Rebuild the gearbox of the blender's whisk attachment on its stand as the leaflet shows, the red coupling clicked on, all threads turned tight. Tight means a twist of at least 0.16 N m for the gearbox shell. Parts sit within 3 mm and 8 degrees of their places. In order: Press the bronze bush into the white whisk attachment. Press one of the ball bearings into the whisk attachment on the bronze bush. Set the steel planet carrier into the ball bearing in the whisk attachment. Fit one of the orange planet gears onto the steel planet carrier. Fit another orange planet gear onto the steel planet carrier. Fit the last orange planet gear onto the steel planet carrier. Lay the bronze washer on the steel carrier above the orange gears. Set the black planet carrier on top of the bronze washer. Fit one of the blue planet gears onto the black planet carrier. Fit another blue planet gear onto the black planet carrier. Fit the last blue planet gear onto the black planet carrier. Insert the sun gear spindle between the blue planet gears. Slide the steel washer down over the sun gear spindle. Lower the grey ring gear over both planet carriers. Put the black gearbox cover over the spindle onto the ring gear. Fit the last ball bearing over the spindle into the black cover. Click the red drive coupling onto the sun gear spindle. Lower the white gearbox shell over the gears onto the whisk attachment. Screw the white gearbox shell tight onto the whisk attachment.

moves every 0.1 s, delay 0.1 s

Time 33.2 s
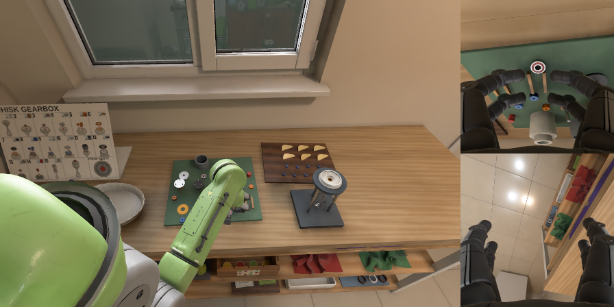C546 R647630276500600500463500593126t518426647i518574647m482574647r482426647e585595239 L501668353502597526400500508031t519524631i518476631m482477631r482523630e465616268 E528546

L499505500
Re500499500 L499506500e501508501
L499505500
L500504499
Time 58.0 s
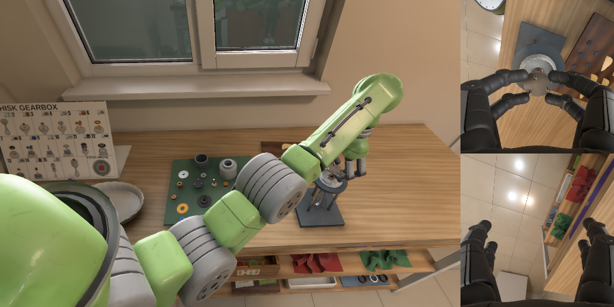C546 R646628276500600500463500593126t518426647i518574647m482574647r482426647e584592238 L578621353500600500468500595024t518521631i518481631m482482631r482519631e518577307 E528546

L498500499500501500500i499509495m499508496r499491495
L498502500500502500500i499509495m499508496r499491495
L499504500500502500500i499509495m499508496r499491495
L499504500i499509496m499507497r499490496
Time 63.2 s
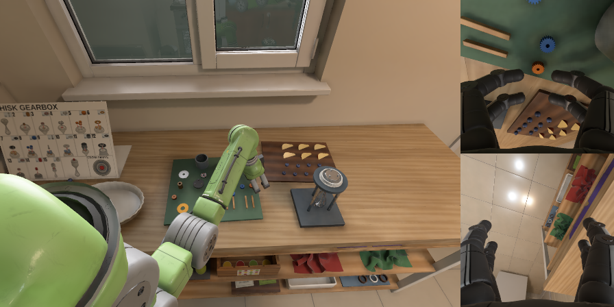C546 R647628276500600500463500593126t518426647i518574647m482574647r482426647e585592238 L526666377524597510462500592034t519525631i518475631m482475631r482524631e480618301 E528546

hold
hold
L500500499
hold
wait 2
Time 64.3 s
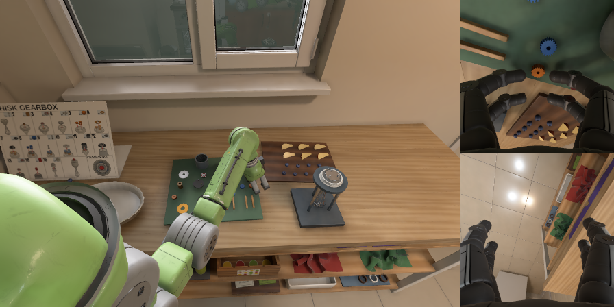C546 R647628276500600500463500593126t518426647i518574647m482574647r482426647e585592238 L527669377524597510462500592028t519522630i518478630m482478630r482522630e480619301 E528546

L499502499t500501500i500501500m500501500r500499500
Lt500499499i500504499m500504499r500497499
Lt500500501i500499501m500499501r500501501
Lm500499501
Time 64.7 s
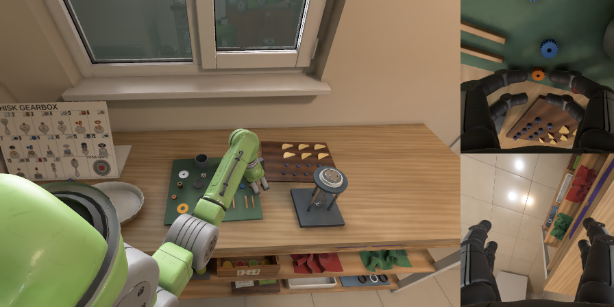C546 R647628276500600500463500593126t518426647i518574647m482574647r482426647e585592238 L527670377524597510462500592024t519521630i518481629m482480630r482520630e480619301 E528546

Li500498501
Lt500497500i500502500m500502500r500498500
Lt500495500i500504500m500505500r500495500
Lt500495500i500504500
Lt500496500i500504500m500505500r500495500
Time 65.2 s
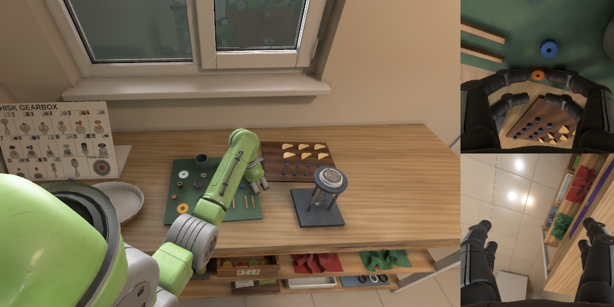C546 R647628276500600500463500593126t518426647i518574647m482574647r482426647e585592238 L527670377524597510462500592018t519517631i518483630m482483630r482517630e480619301 E528546

Lt500497500i500504500m500505500r500495500
Li500504500m500505500r500495500
Lt500502500i500500501m500505500r500495500
Li500499500m500505500r500495500
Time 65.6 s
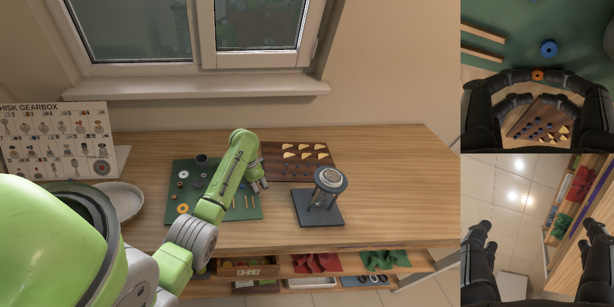C546 R647628276500600500463500593126t518426647i518574647m482574647r482426647e585592238 L527670377524597510462500592013t519515631i518485631m482488630r482512631e480619301 E528546

Lm500505500r500495500
Lm500505500r500495500
Lt500498500i500501500m500501500r500499500
Lt500496499i500505498m500503498r500497498
Lt500496500i500502500m500503500r500497500
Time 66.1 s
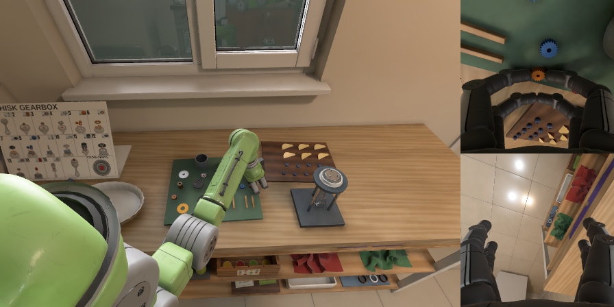C546 R647628276500600500463500593126t518426647i518574647m482574647r482426647e585592238 L527670377524597510462500592015t519516631i518485630m482493631r482507631e480619301 E528546

Lt500498499m500501499r500498499
Lt500497498i500504498m500504497r500496497
Lt500495497i500508496m500507495r500493495
Lt500495497i500509495m500508495r500492495
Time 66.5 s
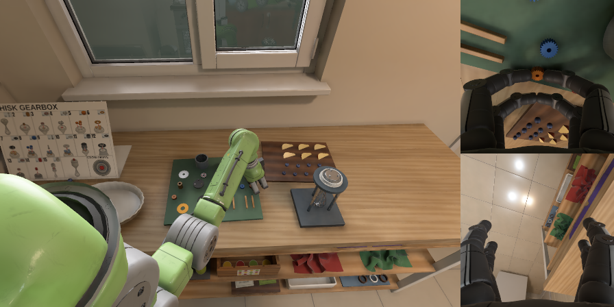C546 R647628276500600500463500593126t518426647i518574647m482574647r482426647e585592238 L527670377524597510462500592012t519514630i518486630m482493630r482506630e480619301 E528546

Lt500494498m500509496r500492496
hold
hold
hold
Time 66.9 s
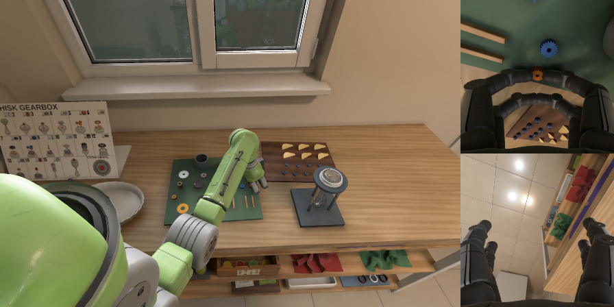C546 R647628276500600500463500593126t518426647i518574647m482574647r482426647e585592238 L527670377524597510462500592011t519513631i518486630m482494630r482506630e480619301 E528546

L501491497
L504482494
L511474486500498500500
L517469479500497500500
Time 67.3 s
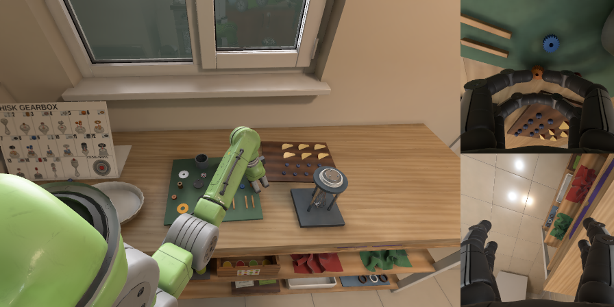C546 R647628276500600500463500593126t518426647i518574647m482574647r482426647e585592238 L528667376524597510462500592011t519513631i518486630m482494630r482506630e480618300 E528546

L522465477500497500500
L524463477500496500500
L526462479499496500500
L527463481499496500500
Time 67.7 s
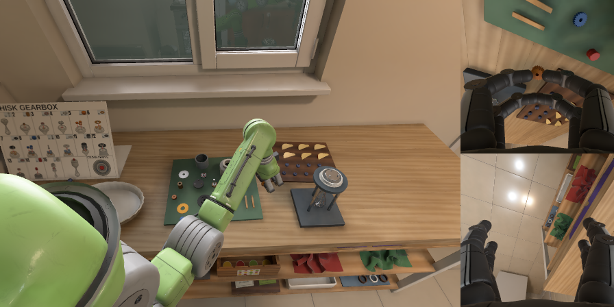C546 R647628276500600500463500593126t518426647i518574647m482574647r482426647e585592238 L537652367523596512457499590011t519513631i518486630m482494630r482506630e483614296 E528546

L529462484499496500500
L530463486499497500500
L532465488500497500500
L535467489500496500500
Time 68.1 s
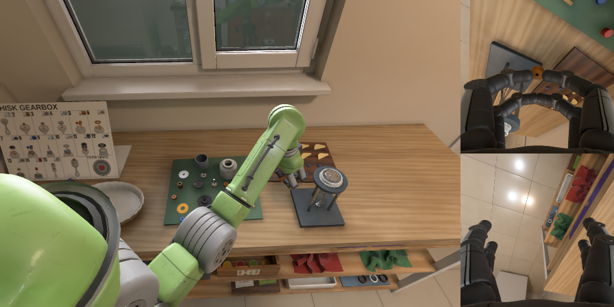C546 R647628276500600500463500593126t518426647i518574647m482574647r482426647e585592238 L550636359522597513452500587011t519513631i518486630m482494630r482506630e490604296 E528546

L538469491500496499500
L539473492500497499500
L537481494500498499500
L534489496
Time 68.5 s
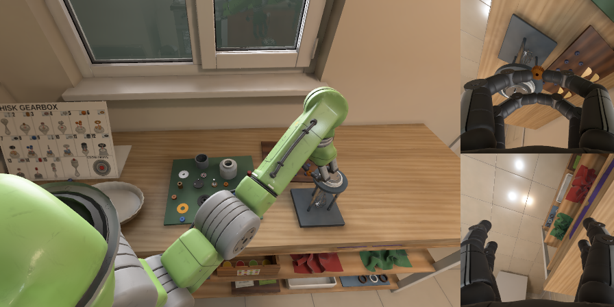C546 R647628276500600500463500593126t518426647i518574647m482574647r482426647e585592238 L569622355522597514446500584011t519513631i518486630m482494630r482506630e504591299 E528546

L525495497
L516498498
L506500499
hold
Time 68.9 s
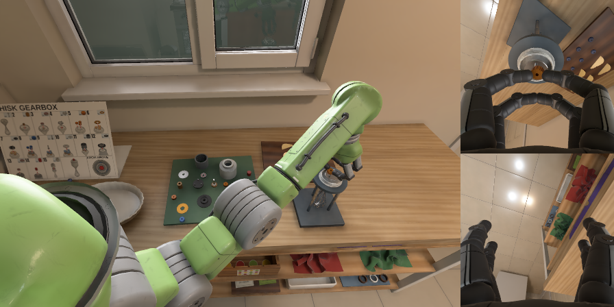C546 R646628276500600500463500593126t518426647i518574647m482574647r482426647e584592238 L579620354522597514446500584011t519513631i518486630m482494630r482506630e509588300 E528546

hold
hold
L498500500500499500500
Lt500494496i500508497
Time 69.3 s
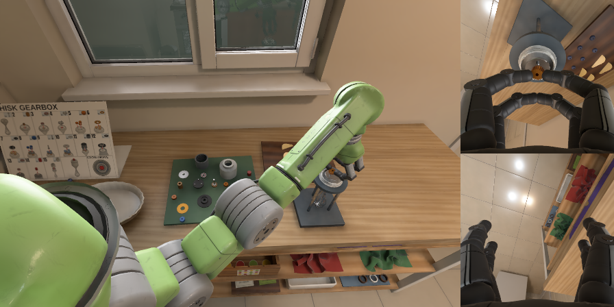C546 R646628276500600500463500593126t518426647i518574647m482574647r482426647e585592238 L579620354522597514446500584011t519513631i518486630m482494630r482506630e509588300 E528546

L499499499500500500500
hold
hold
hold
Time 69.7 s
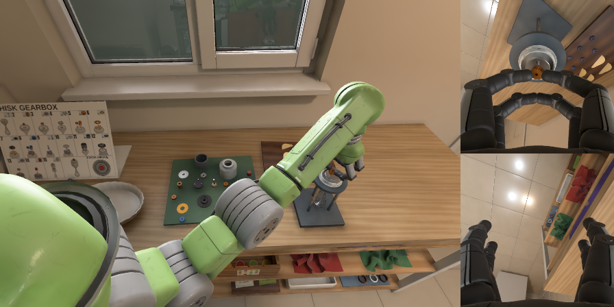C546 R646628276500600500463500593126t518426647i518574647m482574647r482426647e584592238 L579620354522597514446500584011t519513630i518486631m482494630r482506630e509588300 E528546

hold
L499503500
L499506501
L499507501
L499506500
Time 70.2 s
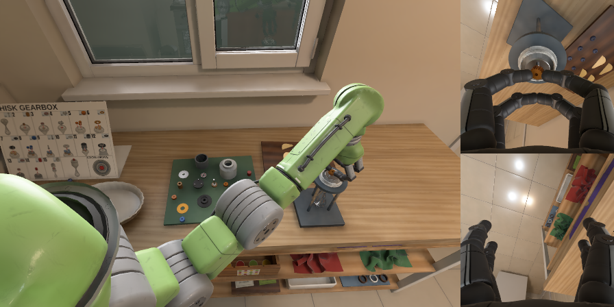C546 R646628276500600500463500593126t518426647i518574647m482574647r482426647e585592238 L579621354522597514446500584011t519513630i518486631m482494630r482506630e509589301 E528546

L498505499
L498505499
L498507500
L498508500
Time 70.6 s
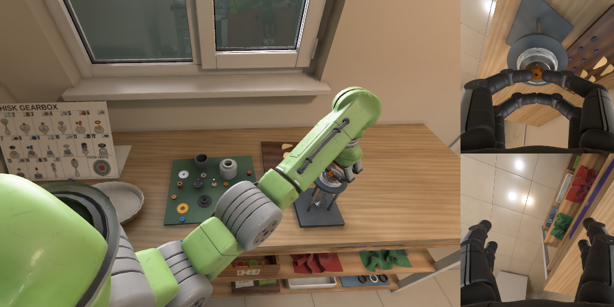C546 R647628276500600500463500593126t518426647i518574647m482574647r482426647e585592239 L580623354522596514446500584011t519513630i518486630m482494630r482506630e509590301 E528546

L498508500
L499509500
hold
hold
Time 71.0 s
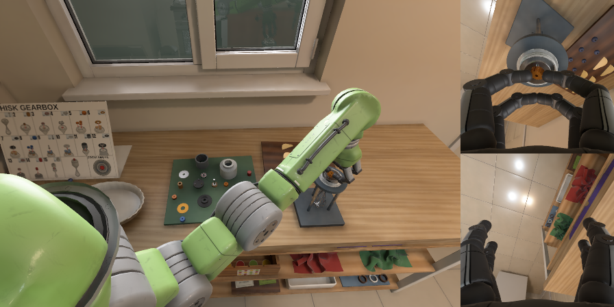C546 R647628277500600500463500593126t518426647i518574647m482574647r482426647e585592239 L580625355521597514446500584010t519513629i518486630m482494630r482506630e509591301 E528546

hold
L498502499
L498501499
L499496500
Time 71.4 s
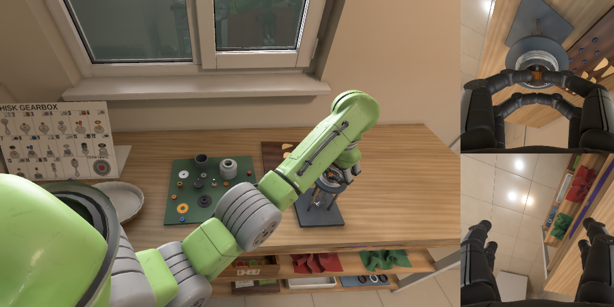C546 R647628276500600500463500593126t518426647i518574647m482574647r482426647e585592238 L580625354522597514446500584010t519512629i518486630m482494630r482506630e509591301 E528546

L497491500
L488492499501500498500
L475498497502501497500t500496498i500509495
L461501496503502496500
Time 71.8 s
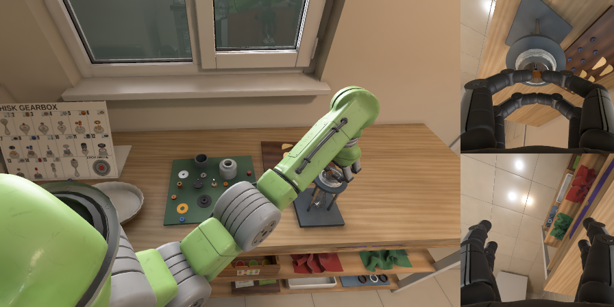C546 R646628276500600500463500593126t518426647i518574647m482574647r482426647e584592238 L576623354523596515446500584010t519512630i518486631m482494630r482506630e504593298 E528546

L452501496504502494500
L448503496504502494500
L450509497503502494500
L459521498503502494500
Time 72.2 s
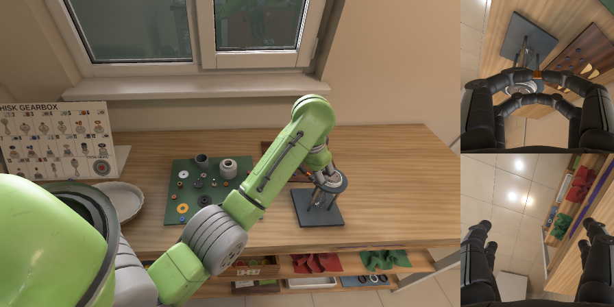C546 R647628276500600500463500593126t518426647i518574647m482574647r482426647e585592238 L557624353532593520448500586010t519513630i518487631m482494630r482506630e487604290 E528546

L468534498504502494500
L482543498504502494500
L493547499504502494500
L498549499503502494500
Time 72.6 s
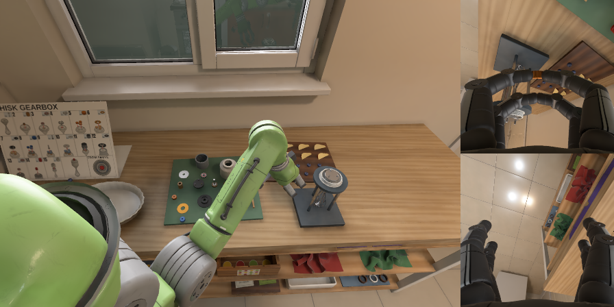C546 R647628276500600500463500593126t518426647i518574647m482574647r482426647e585592238 L546637353541588523451500587010t519513630i518487631m482494630r482506630e478614283 E528546

L498550499503502493500
L499544499503501494500
L498537499503500496500
L498527499
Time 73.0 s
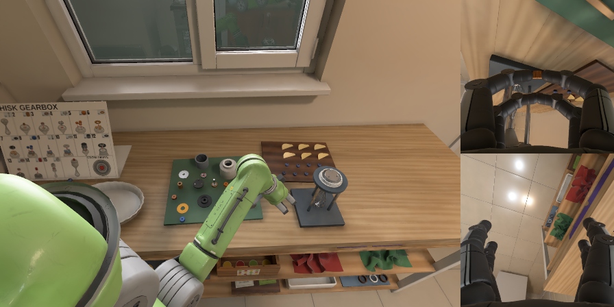C546 R647628276500600500463500593126t518426647i518574647m482574647r482426647e585592238 L546658352549583526453500588010t519513630i518487631m482494630r482506630e471625276 E528546

L499518499
L500508499
hold
L499500499
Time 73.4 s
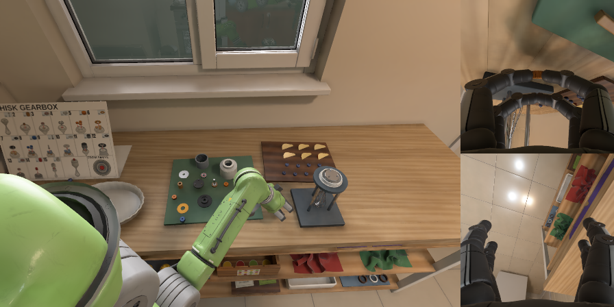C546 R647628276500600500463500593126t518426647i518574647m482574647r482426647e585592238 L546667352550582527453500588010t519513630i518487631m482494630r482506630e470628274 E528546

hold
hold
L499503500
L499507500
L499508500
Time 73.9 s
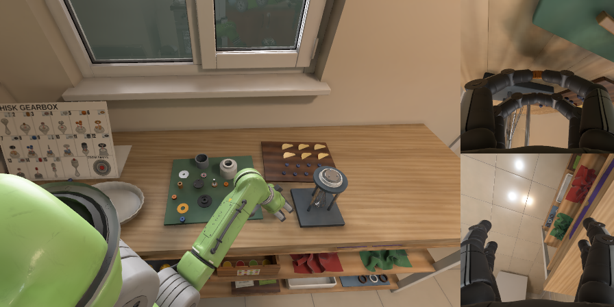C546 R647628276500600500463500593126t518426647i518574647m482574647r482426647e585592239 L546668352550582527453500588010t519513630i518487631m482494630r482506630e470629274 E528546

L499508500
L499506499
L499503499
L499502499
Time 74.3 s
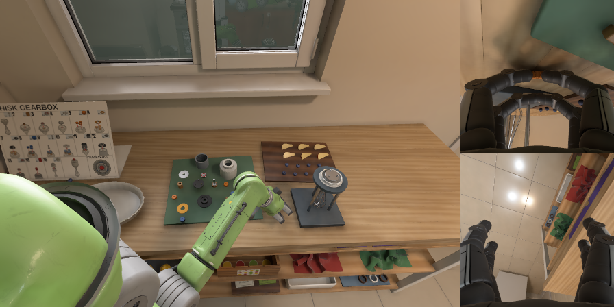C546 R647628276500600500463500593126t518426647i518574647m482574647r482426647e585592238 L546671352550582527453500588010t519513630i518487630m482494630r482506630e470629273 E528546

hold
hold
hold
Lt500498499i500504498m500504498r500495498
Lt500500501i500501500m500501500r500499500
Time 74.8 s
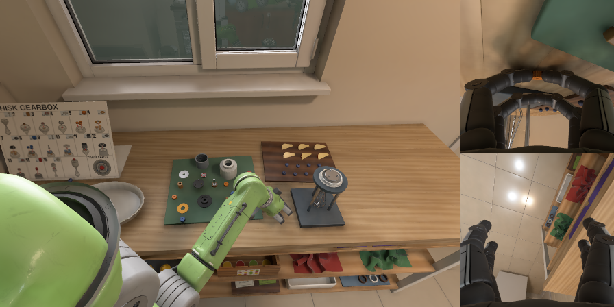C546 R647628276500600500463500593126t518426647i518574647m482574647r482426647e585592239 L546671352550582527453500588010t519513630i518487630m482494630r482506630e470629273 E528546

Lt500501500i500499500m500499500r500501500
Lt500502500i500498500m500498500r500502500
Lt500503500i500497500m500498499r500502499
Lt500504500i500496500m500497499r500503499
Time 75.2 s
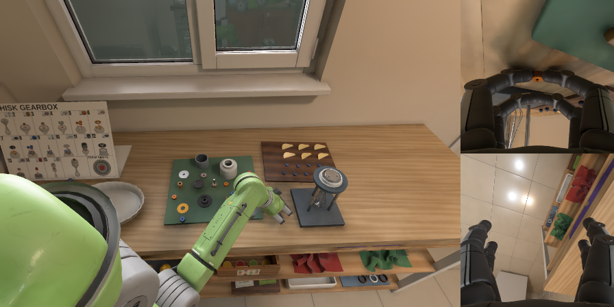C546 R647628276500600500463500593126t518426647i518574647m482574647r482426647e585592239 L546671352550582527453500588012t519514630i518486630m482492631r482508631e470629273 E528546

Lt500510502i500490501m500488500r500512500
Lt500511502i500488500m500488500r500512500
Lt500510501i500489500
Lt500507501
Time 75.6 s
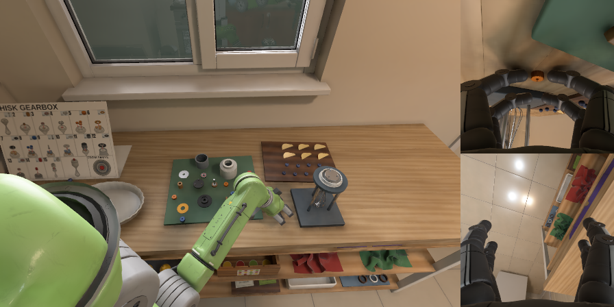C546 R647628276500600500463500593126t518426647i518574647m482574647r482426647e585592239 L546671352550582527453500588031t519523630i518476630m482482630r482518630e470629273 E528546

Lt500504500i500501500
Li500504500
Lt500497501i500502501
Lt500495501i500504501
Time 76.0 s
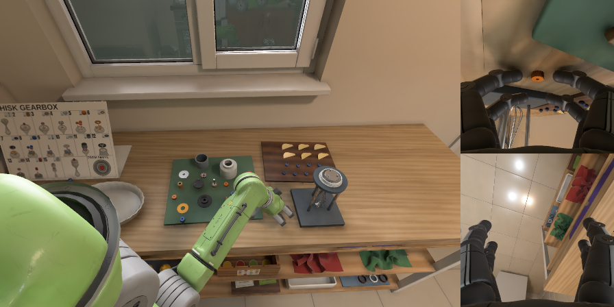C546 R647628276500600500463500593126t518426647i518574647m482574647r482426647e585592239 L546671352550582527453500588037t519527630i518474630m482480630r482520630e470629273 E528546

Lt500496500i500501500m500502500r500498500
Lt500495498i500505498m500505498r500495498
Lt500494497i500508496m500508496r500492496
L500499500499500501500i500507497
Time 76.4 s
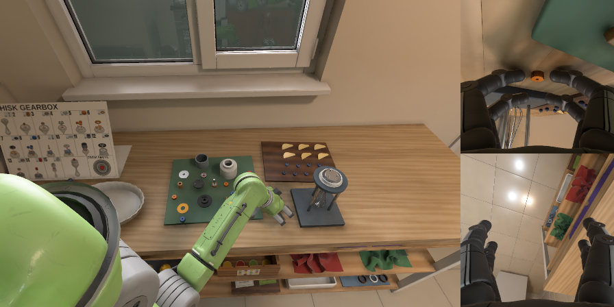C546 R647628276500600500463500593126t518426647i518574647m482574647r482426647e585592239 L546672352550582527453500588026t519521629i518479629m482483629r482517629e470629273 E528546

L500498500498500503500t500501502i500499502m500495502r500505502
L501499501497501505500
L501500501497500506500t500503502
L501499500498500504500
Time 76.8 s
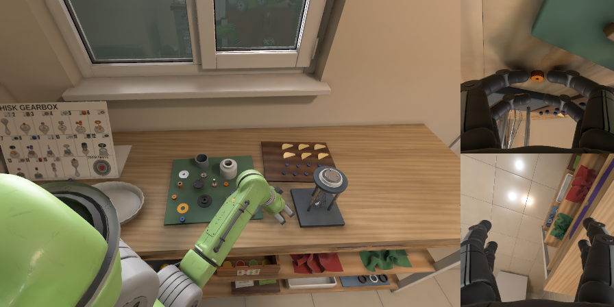C546 R647628276500600500463500593126t518426647i518574647m482574647r482426647e585592239 L547672353546586524453500589024t519520630i518480630m482481630r482519630e473628277 E528546

hold
hold
L500499500499500502500
L501500500497500505500
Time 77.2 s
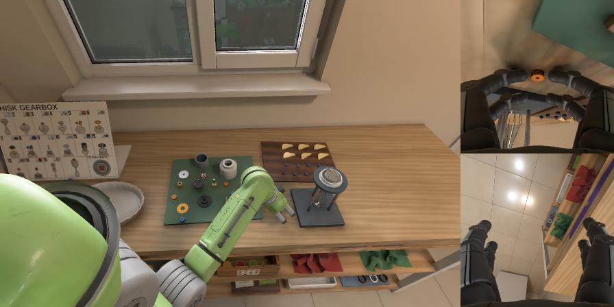C546 R647628276500600500463500593126t518426647i518574647m482574647r482426647e585592238 L547672353543587523453500588026t519521631i518479630m482479630r482521630e474627278 E528546

L502501500496500508500
L502501501495500510500
L502501501495500510500
L502501501495500509500
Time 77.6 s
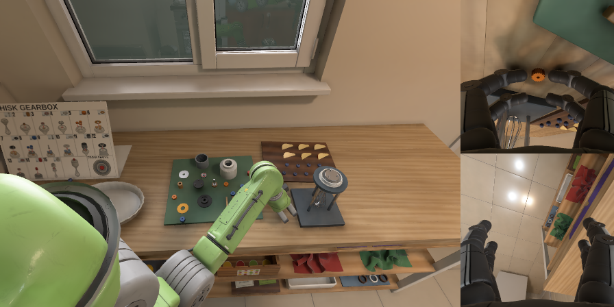C546 R647628276500600500463500593126t518426647i518574647m482574647r482426647e585592238 L548672353532593517453500588026t519521631i518479630m482479630r482521630e480624284 E528546

L501501500496500507500
L500501499498500504500
hold
hold
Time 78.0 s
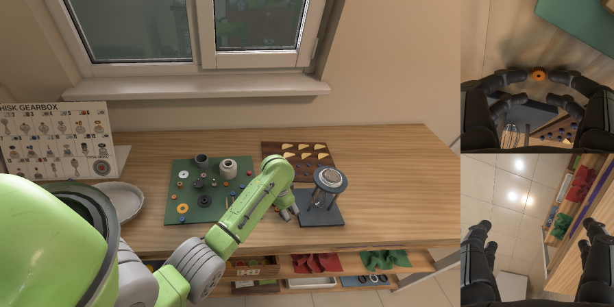C546 R647628276500600500463500593126t518426647i518574647m482574647r482426647e585592238 L548673353523596512453500589026t519521630i518479630m482479630r482521630e483621287 E528546

Lt500496500i500502500m500502500r500497500
Lt500494500i500505500m500505500r500495500
hold
Lt500497500i500505500m500505500r500495500
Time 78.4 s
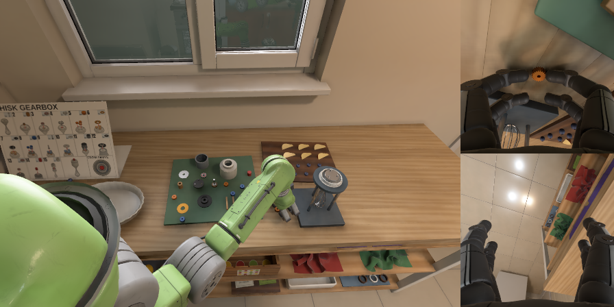C546 R647628276500600500463500593126t518426647i518574647m482574647r482426647e585592238 L548673353523596512453500588017t519516630i518483630m482483630r482517630e483621287 E528546

Lt500498500i500504500m500505500r500495500
Lt500498500i500505500m500505500r500495500
Lt500502500i500499500m500505500r500495500
Li500499500m500505500r500495500
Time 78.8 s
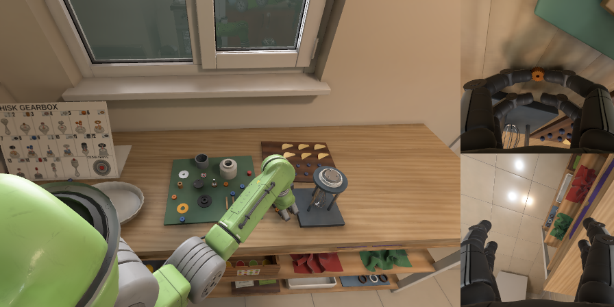C546 R647628276500600500463500593126t518426647i518574647m482574647r482426647e585592238 L548673353523596512453500588013t519515631i518486631m482488630r482512630e483621287 E528546

Lm500505500r500495500
Lm500505500r500495500
Lt500499500i500501500m500501500r500499500
Lt500496499i500504498m500503498r500497498
Li500505498
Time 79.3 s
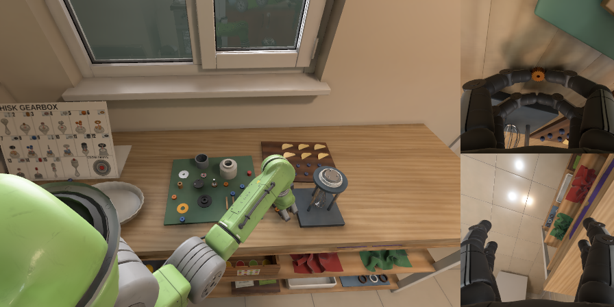C546 R647628276500600500463500593126t518426647i518574647m482574647r482426647e585592238 L548673353523596512453500588015t519516630i518485630m482493631r482507631e483621287 E528546

Lt500496499m500503498r500497498
Lr500497498
Li500504499m500503498
hold
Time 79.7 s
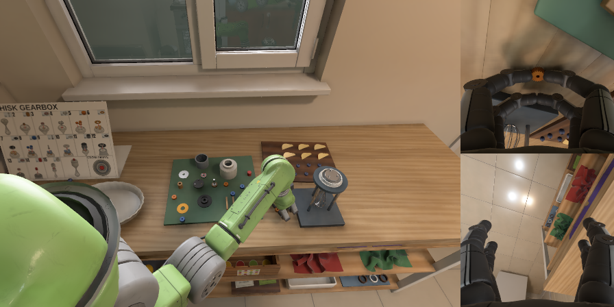C546 R647628276500600500463500593126t518426647i518574647m482574647r482426647e585592238 L548673353523596512453500588012t519514630i518486630m482493630r482506630e483621287 E528546

L499498500i500505498m500504498r500496498
L499490500
L499479500
L499467499500499500500t500497498
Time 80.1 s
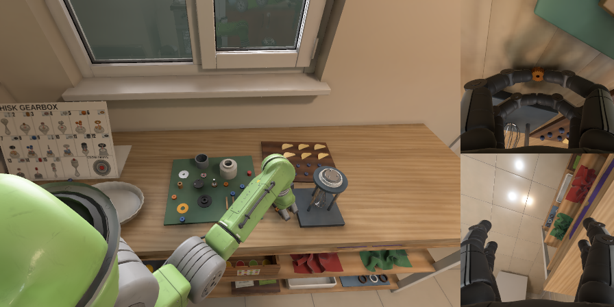C546 R647628276500600500463500593126t518426647i518574647m482574647r482426647e585592238 L548670353523596512453500588012t519514630i518486630m482494629r482506630e483620287 E528546

L499458499
L498452500500499501500t500496498i500506497m500505498r500495498
L498450500499498501500i500507497
L499449500499498500500t500495498m500506497r500494497
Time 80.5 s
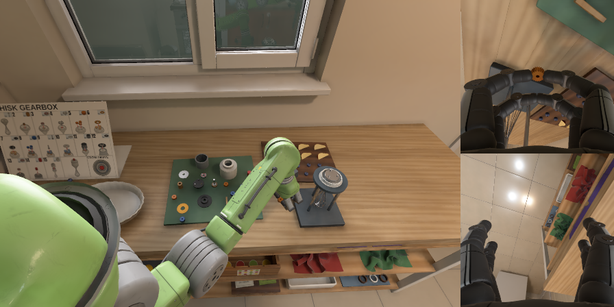C546 R647628276500600500463500593126t518426647i518574647m482574647r482426647e585592238 L548652353523597513452499588012t519514630i518486630m482494630r482506630e485612289 E528546

L499449500500498500500i500508496m500507496r500493496
L501450500500498500500e510477510
L505451500t500495497i500509496
L518458500500498500500
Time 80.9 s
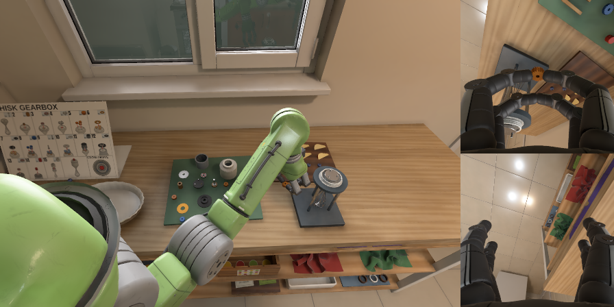C546 R647628276500600500463500593126t518426647i518574647m482574647r482426647e585592238 L549630353523596514449500586011t519514630i518487630m482494630r482506630e489601293 E528546

L532468500
L542483501499498500500
L546495501500498500500
L544500500
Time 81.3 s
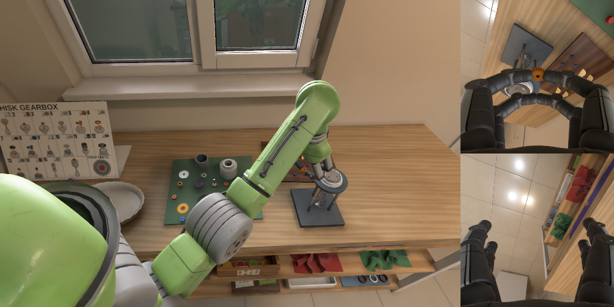C546 R647628276500600500463500593126t518426647i518574647m482574647r482426647e585592238 L561619354522597513447500585011t519514630i518487630m482494630r482506630e498592297 E528546

L537502500500499499500
L525503500
L514504499
L505503499
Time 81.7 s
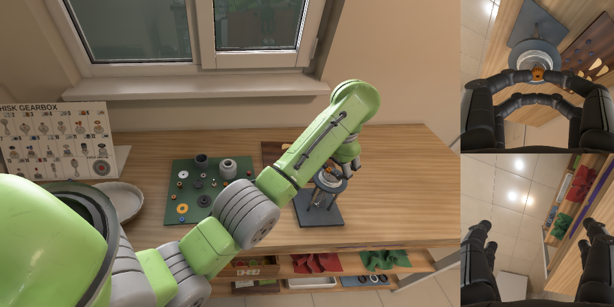C546 R646628276500600500463500593126t518426647i518574647m482574647r482426647e584592238 L577619354521597513445500584011t519514630i518487630m482494630r482506630e508588300 E528546

L500501500501500499500
hold
hold
hold
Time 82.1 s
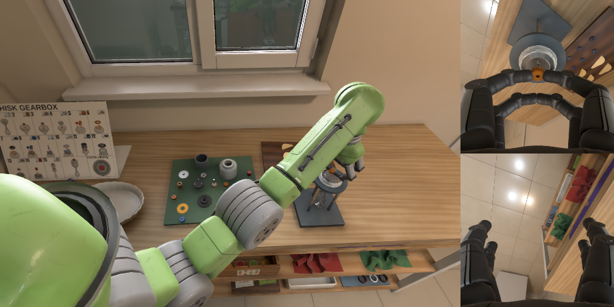C546 R646628276500600500463500593126t518426647i518574647m482574647r482426647e585592238 L579620354522597514445500584011t519514630i518487630m482494630r482506630e509589300 E528546

hold
hold
L497502499
L497506499
L497507499
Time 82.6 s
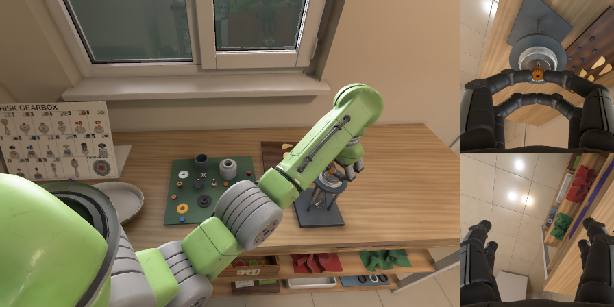C546 R646628276500600500463500593126t518426647i518574647m482574647r482426647e585592238 L579622354522597514445500584011t519514630i518487630m482494630r482506630e509590300 E528546

L498506499
L499506499
L499505499
L498504499
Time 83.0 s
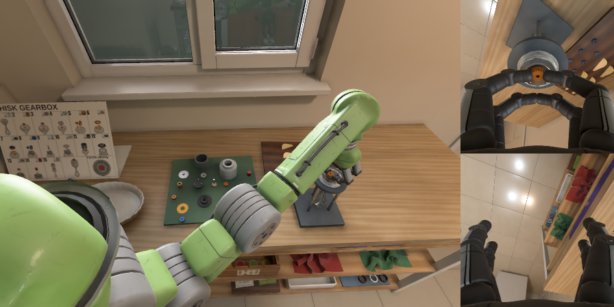C546 R646628276500600500463500593126t518426647i518574647m482574647r482426647e585592238 L579624353522597514445500584011t519514630i518487630m482494630r482506630e508591300 E528546

L498504500
L498502500
L498501500
L499500499
